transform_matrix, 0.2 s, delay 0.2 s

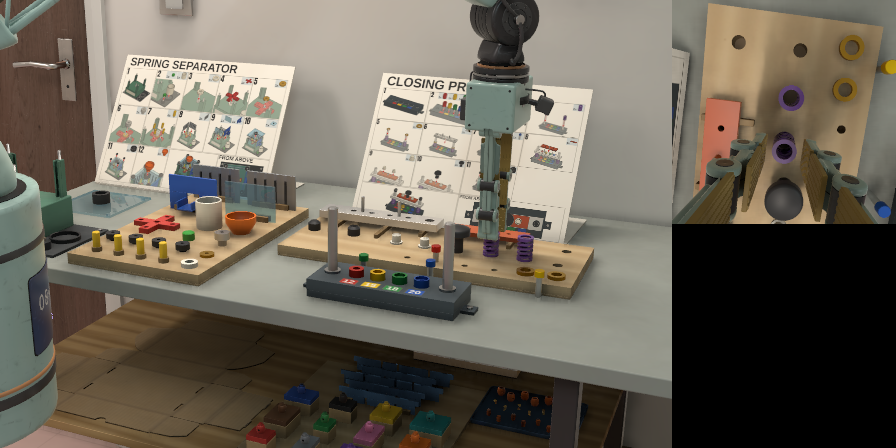R 854 160 81, 0 0 -100, -52 -85 0, 39. Base. Camera 387 -1381 579, 12 94 -30, 99 -13 0
matrix: 0.852 -0.523 -0.001 0.854 -0.523 -0.852 -0.001 0.160 -0.001 0.002 -1.000 0.081; gripper: 0.039
base: 0.000 0.000 0.000

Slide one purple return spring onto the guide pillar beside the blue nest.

matrix: 0.852 -0.524 0.001 0.854 -0.524 -0.852 -0.001 0.159 0.001 0.000 -1.000 0.066
